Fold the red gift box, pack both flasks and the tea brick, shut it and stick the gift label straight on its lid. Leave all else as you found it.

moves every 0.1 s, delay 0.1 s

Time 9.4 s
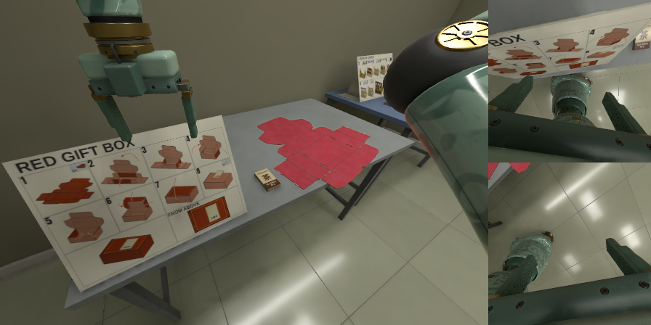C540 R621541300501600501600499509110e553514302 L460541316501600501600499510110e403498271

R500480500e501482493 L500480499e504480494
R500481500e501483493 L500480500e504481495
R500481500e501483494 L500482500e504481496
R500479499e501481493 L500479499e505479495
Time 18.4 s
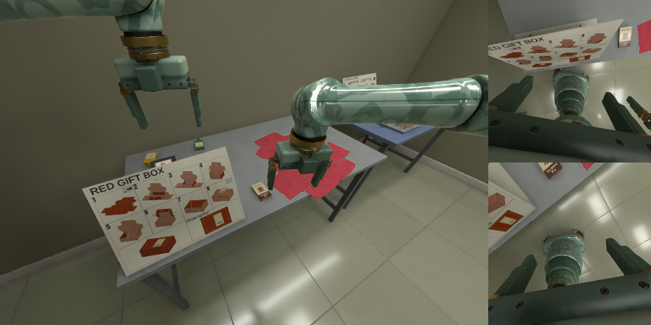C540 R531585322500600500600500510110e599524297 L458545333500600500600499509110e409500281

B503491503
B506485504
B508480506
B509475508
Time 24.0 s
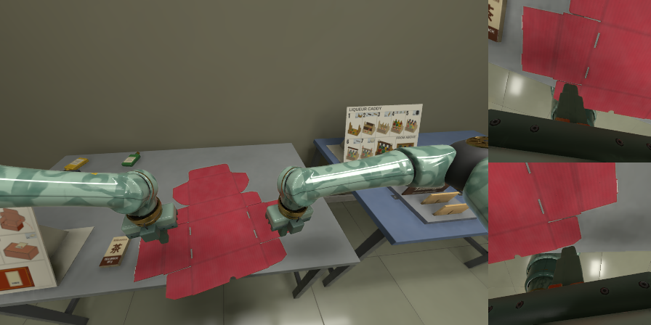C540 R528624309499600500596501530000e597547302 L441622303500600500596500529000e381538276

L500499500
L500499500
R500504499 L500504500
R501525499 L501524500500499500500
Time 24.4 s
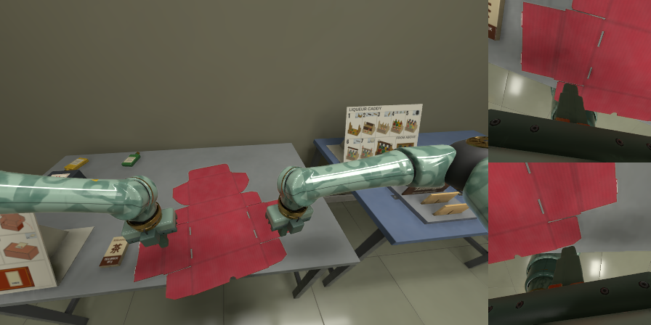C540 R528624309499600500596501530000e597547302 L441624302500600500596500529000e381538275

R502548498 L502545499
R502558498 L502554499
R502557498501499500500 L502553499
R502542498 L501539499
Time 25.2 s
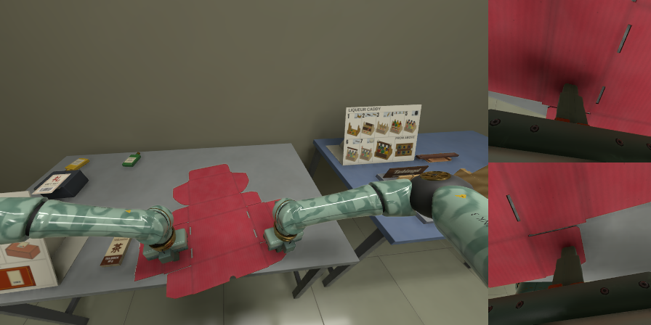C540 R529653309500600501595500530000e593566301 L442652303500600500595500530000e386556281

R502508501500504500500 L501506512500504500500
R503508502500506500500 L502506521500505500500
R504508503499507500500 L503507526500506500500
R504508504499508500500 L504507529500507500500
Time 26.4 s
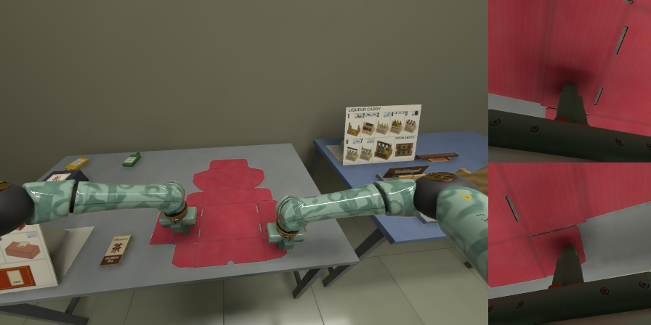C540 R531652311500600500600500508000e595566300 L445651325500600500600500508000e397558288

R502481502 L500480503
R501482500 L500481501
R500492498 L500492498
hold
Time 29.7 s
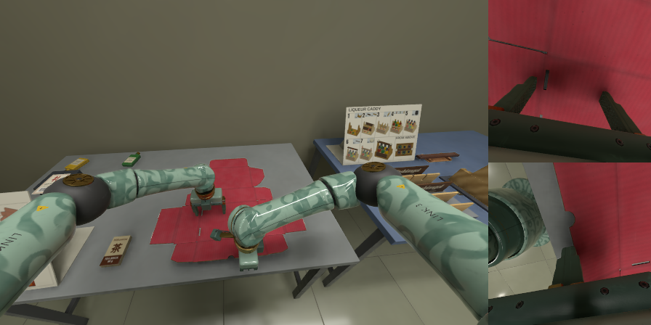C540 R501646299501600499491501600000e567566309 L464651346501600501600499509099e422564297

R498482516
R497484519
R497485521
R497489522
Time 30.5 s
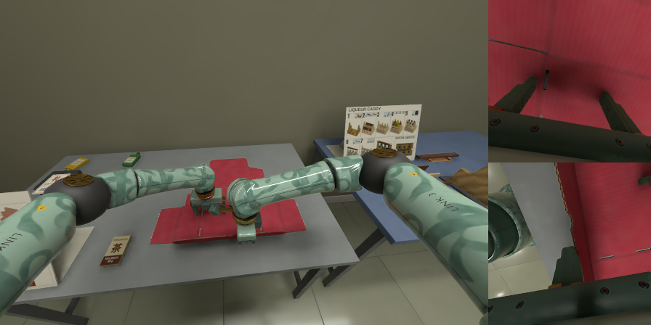C540 R500636312500600499491501600000e568559310 L464651346501600501600499509099e422564297

R499508523
R499506521
R499507520
R499509518
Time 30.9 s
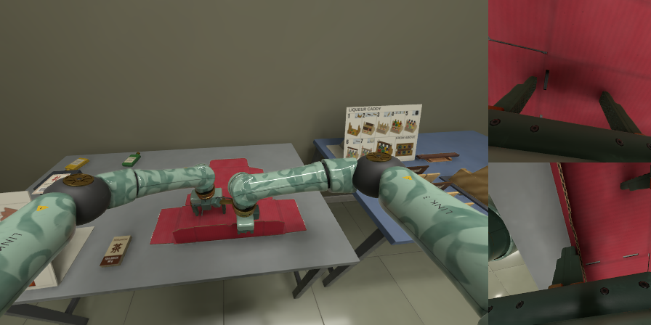C540 R499639319500600500491500600000e567561310 L464651346501600501600499509099e422564297

R499510516
R500508510
hold
R501503502
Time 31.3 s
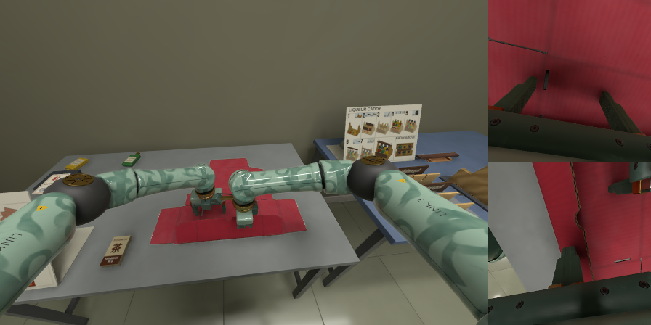C540 R498642325500600500491500600000e565563310 L464651346501600501600499509099e422564297

hold
R501503502
R500508506
R501511507
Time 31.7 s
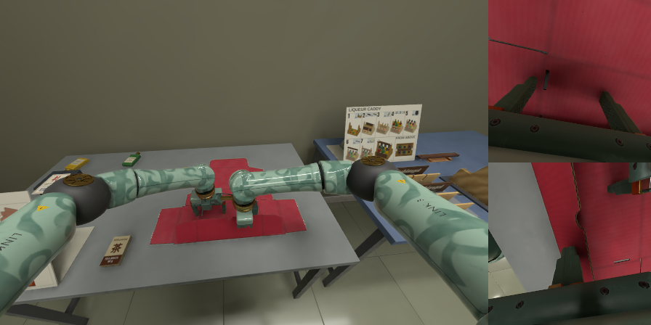C540 R498642326500600500491500600000e565563310 L464651346501600501600499509099e422564297

R504503490
R511495471
R523494462
R536497462
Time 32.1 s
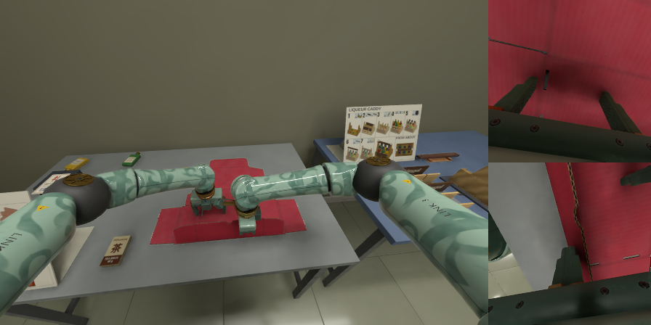C540 R502642318500600501491499600000e568563309 L464651346501600501600499509099e422564297

R547505474
R553513490
R547516507
R536514518
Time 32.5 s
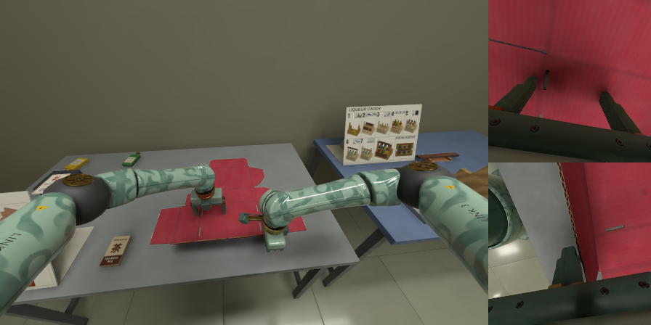C540 R522645310500600500491500600000e586563304 L464651346501600501600499509099e422564297

R521508524
R509503526500500500500
R501500527
R495500526
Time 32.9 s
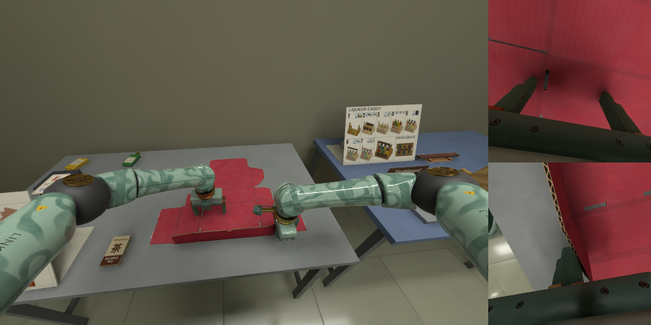C540 R530648320500600500491500600000e593564301 L464651346501600501600499509099e422564297

R489500525
R485500522
R480500518
R477500513
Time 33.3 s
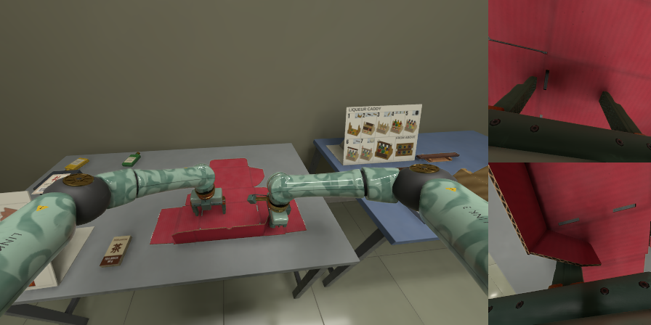C540 R525648330500600500491500600000e587564304 L464651346501600501600499509099e422564297

R475500507
R474501503
R475501498
R478500493
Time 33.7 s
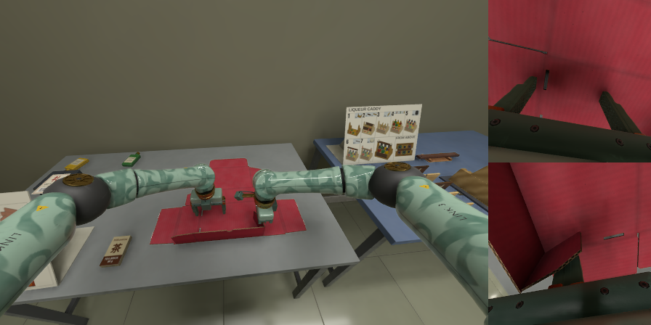C540 R515648332500600500491500600000e577565307 L464651346501600501600499509099e422564297

R481500490
R485501489
R492501493
hold
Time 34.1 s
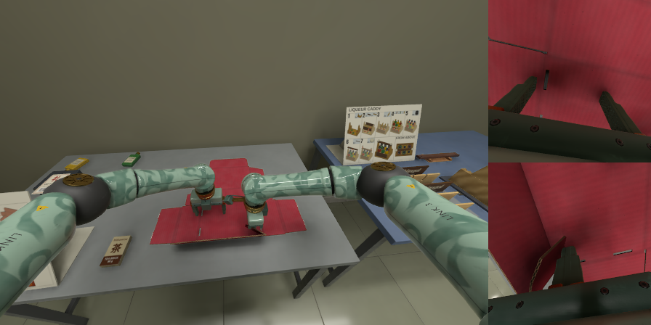C540 R507648328500600500491500600000e571566308 L464651346501600501600499509099e422564297

hold
hold
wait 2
R500501502
hold
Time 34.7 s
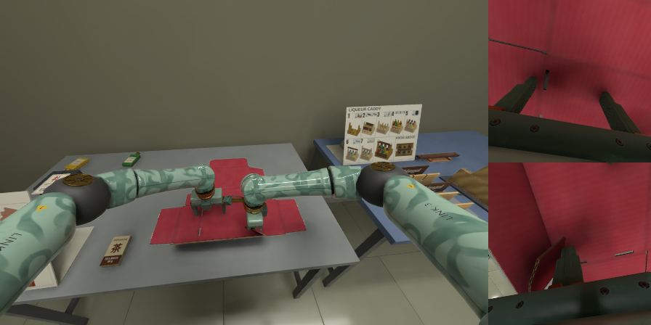C540 R506648328500600500491500600000e571566308 L464651346501600501600499509099e422564297

hold
R499501501
hold
R501501503500503500500
R510500514500517501500
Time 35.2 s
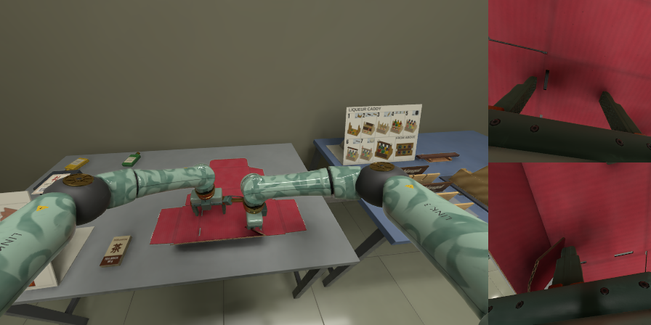C540 R506648328500600500492500600000e570566308 L464651346501600501600499509099e422564297

R519498526499533502500e513494499
R526497534500540503500e515492499
R530497539501541503500
R533497543501541503500
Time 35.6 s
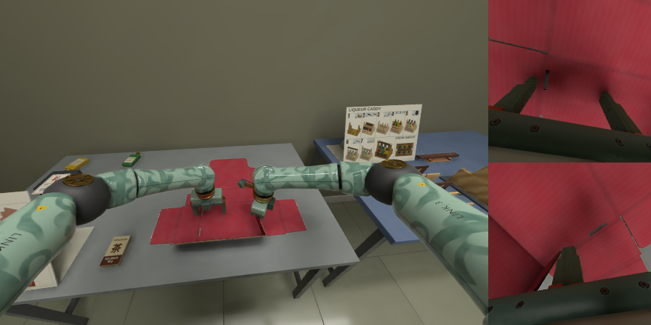C540 R515647339497600502540500592000e575564308 L464651346501600501600499509099e422564297

R534497544501540503500
R532501543502540502500
R529506541502540501500
R523511536502540501500
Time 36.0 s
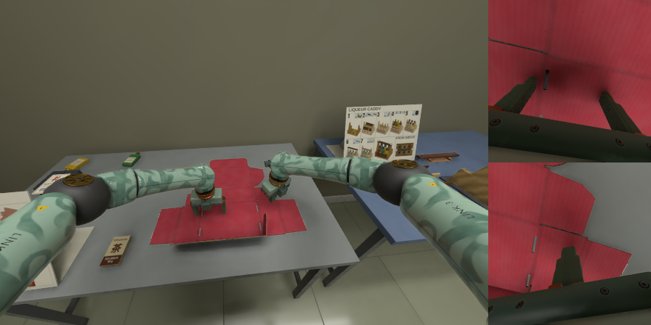C540 R530647358496600506586500550000e578564307 L464651346501600501600499509099e422564297

R517515529502538501500
R508516516502523500500
R502514506
R500509501
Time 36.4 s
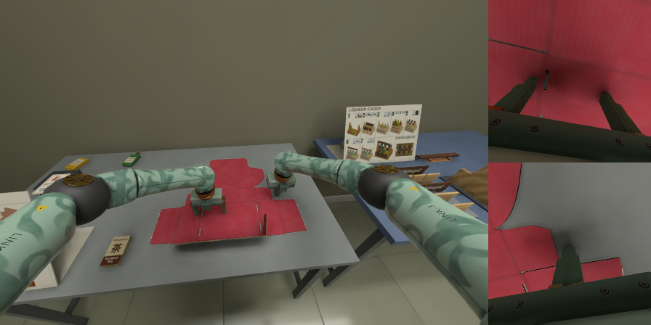C540 R536652368499599510600500508000e572568307 L464651346501600501600499509099e422564297

hold
hold
R495503501
R491503502 L499513497
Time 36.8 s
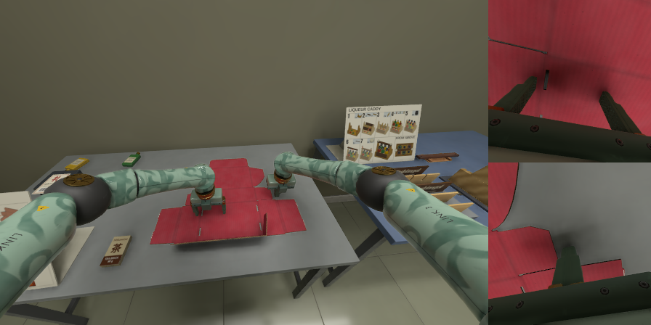C540 R536653368499599511600500508000e571569307 L464651346501600501600499509099e422564297

R488502502
R488501502
R491499502e495496502
R495497501500500501500
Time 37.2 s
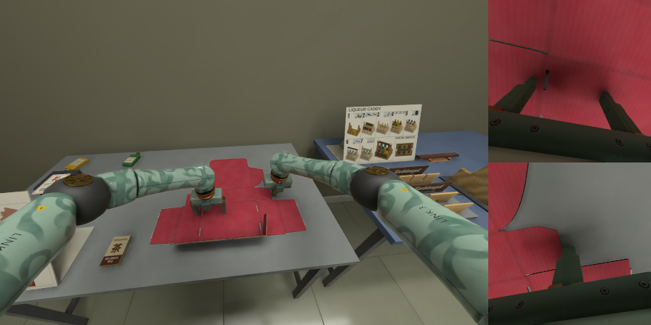C540 R533653369500599510600499508000e568569307 L464651346501600501600499509099e422564297

R495494501
R495493501
R494491501
R493489501
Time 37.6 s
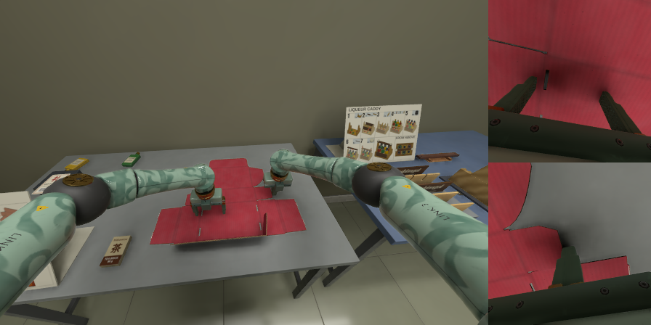C540 R533651369500599510600499508000e569567308 L464651346501600501600499509099e422564297

R492486500
R490485500
R488485500
R485486500
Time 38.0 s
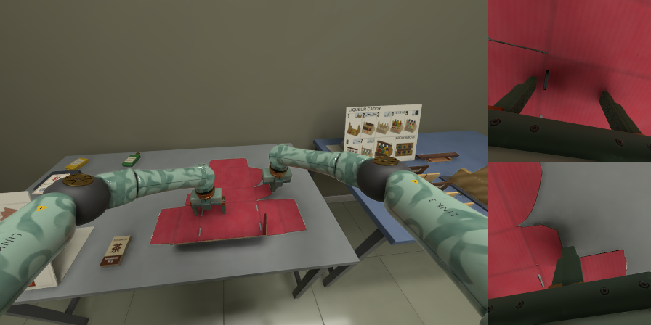C540 R531644369500599511600499508000e570563309 L464651346501600501600499509099e422564297

R483487499
R481488499
R481492499
R481495499
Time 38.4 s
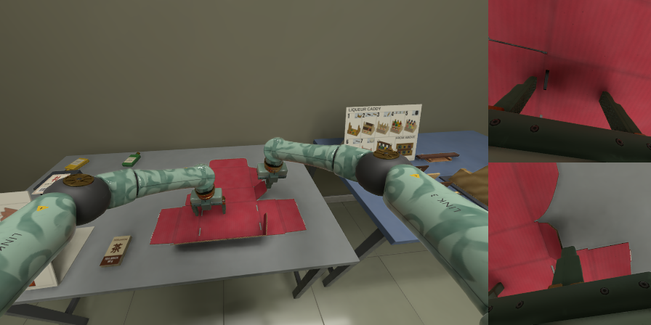C540 R524637368500599511600500508000e569560310 L464651346501600501600499509099e422564297

R482500499
R481505499
R478508499503499501500
R476507499506499501500
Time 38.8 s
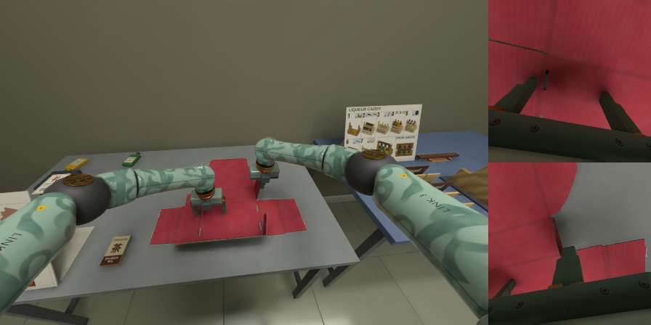C540 R518637367499599510600500508000e563560310 L464651346501600501600499509099e422564297

R478508498506500501500e491500500
R479510498506500501500
R482512499507500501500
R484515500506499500500
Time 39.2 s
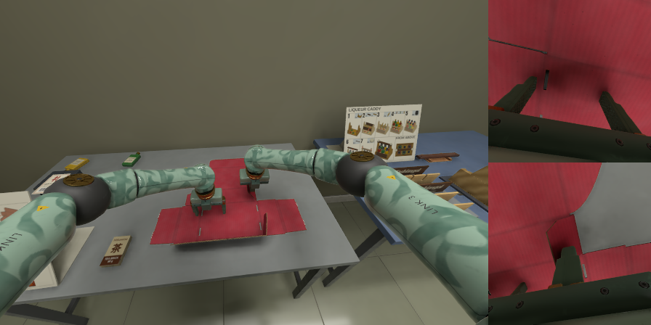C540 R507642366498598521600500509000e559561310 L464651346501600501600499509099e422564297

R487518500504499500500
R491516499501497500500 L499510497499501501486
R500498498497483499500 L498496496
R507478495495467499500 L496478495499501501482
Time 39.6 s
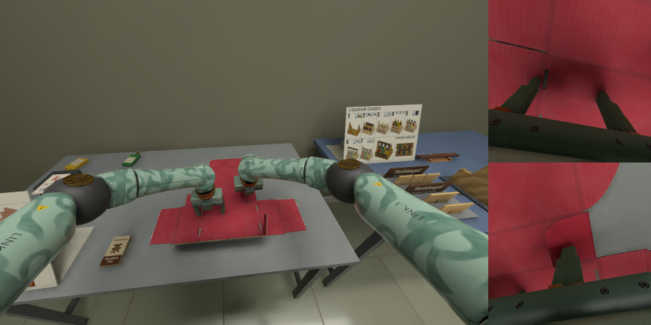C540 R502647365497597525599500515000e554565309 L465651345501600500600499509086e422563296

R509466486494460498500 L495457494e482467502
R505466474494459497533 L494449488500500500486
R496481463495459495500e516488501 L490453474
R489500456496459494540e505497500 L485461459499500500485
